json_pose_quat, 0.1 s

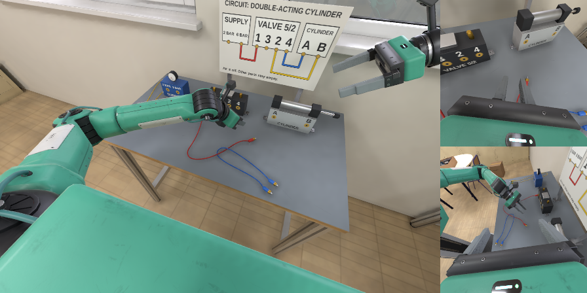R 590 -126 343, -5 82 -57, 100 4 -4, 110. L 627 116 98, 58 -42 -70, -58 -81 0, 26. Base. Camera 127 25 570, 58 20 -79, 33 -95 0
{"right": {"position": [0.590, -0.126, 0.343], "rotation": [0.347, -0.619, -0.632, -0.311], "gripper": 0.110}, "left": {"position": [0.627, 0.116, 0.098], "rotation": [0.118, 0.877, -0.282, 0.370], "gripper": 0.026}, "base": [0.000, 0.000, 0.000]}

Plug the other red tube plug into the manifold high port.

{"right": {"rotation": [0.347, -0.620, -0.632, -0.310]}, "left": {"position": [0.614, 0.082, 0.078], "rotation": [0.143, 0.857, -0.330, 0.370]}}
